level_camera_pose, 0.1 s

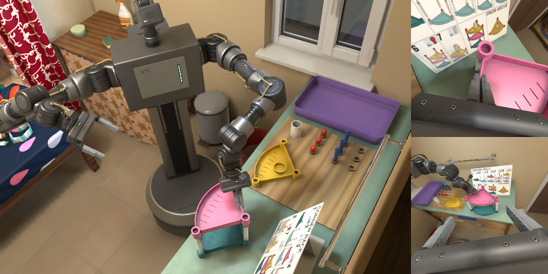R -423 915 818, 82 53 -20, -24 0 -97, 110. L 9 1246 743, 14 81 -56, -97 0 -24, 3. Base. Camera 1444, -7 75 66, 100 10 0
R394729454582553480476500403110 L502811436514581444403500476003 B500500500

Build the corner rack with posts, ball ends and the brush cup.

L502812436513581443403500477000
